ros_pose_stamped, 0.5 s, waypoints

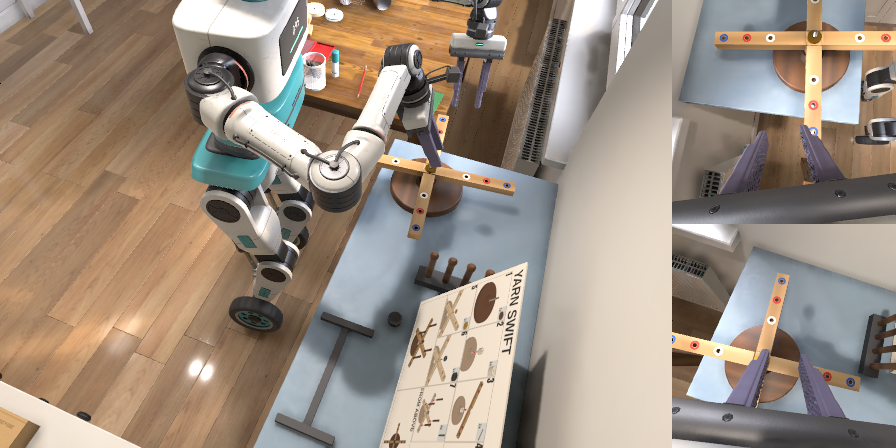R 497 -91 1007, 41 2 -91, 3 -100 0, 44. L 558 149 974, 5 -36 -93, -99 -12 -1, 48. Base. Camera 437 -902 1810, -12 57 -81, 98 22 1
right_pose: {position: {x: 0.4974, y: -0.0913, z: 1.0071}, orientation: {x: -0.977, y: -0.013, z: -0.212, w: 0.005}}
right_gripper: {position: 0.0442}
left_pose: {position: {x: 0.5585, y: 0.1494, z: 0.9742}, orientation: {x: 0.735, y: -0.653, z: 0.139, w: 0.120}}
left_gripper: {position: 0.0476}
base: {forward: 0.0000, left: 0.0000, turn_left: 0.000}

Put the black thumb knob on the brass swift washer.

right_pose: {position: {x: 0.4854, y: -0.2748, z: 1.0111}, orientation: {x: -0.993, y: -0.050, z: -0.105, w: 0.006}}
right_gripper: {position: 0.0472}
left_pose: {position: {x: 0.5585, y: 0.1493, z: 0.9742}, orientation: {x: 0.735, y: -0.653, z: 0.139, w: 0.120}}
base: {forward: -0.0001, left: 0.0000, turn_left: 0.000}
